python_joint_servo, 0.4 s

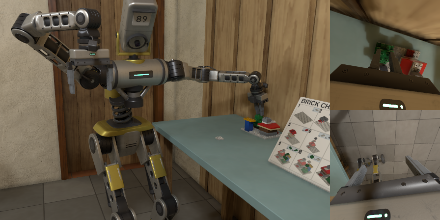R joints -13 129 31 103 -50 92 -151, 369 -321 343, 0 0 -100, 0 -100 0, 110. L joints 111 117 -108 86 -112 82 -126, 194 709 95, 3 27 -96, 99 -13 0, 24. Torso joints 348. Base. Camera 1286 -647 497, -81 53 -23, 55 84 1
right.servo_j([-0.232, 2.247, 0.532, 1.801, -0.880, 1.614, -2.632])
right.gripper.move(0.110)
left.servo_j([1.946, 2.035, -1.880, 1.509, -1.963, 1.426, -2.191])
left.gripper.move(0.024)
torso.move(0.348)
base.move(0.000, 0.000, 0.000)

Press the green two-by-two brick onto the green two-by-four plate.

right.servo_j([-0.238, 2.260, 0.539, 1.795, -0.872, 1.614, -2.629])
left.servo_j([1.968, 2.030, -1.952, 1.482, -1.964, 1.374, -2.190])
left.gripper.move(0.000)
torso.move(0.347)
